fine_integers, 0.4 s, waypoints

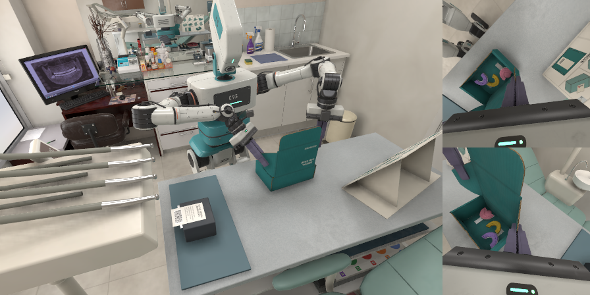R 487 -49 142, 62 36 -70, 50 -86 0, 2. L 524 189 171, 6 -6 -100, 68 73 0, 2. Base. Camera 1064 -528 742, -73 36 -58, 47 88 -4
48702,-4901,14241,-26318,-7116,-11008,219,52394,18904,17146,11195,28483,-495,193,0,0,0

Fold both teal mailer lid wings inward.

51212,-3170,14304,-28920,-531,-11910,13,54562,17184,17208,3864,30368,-173,33,-1,3,0
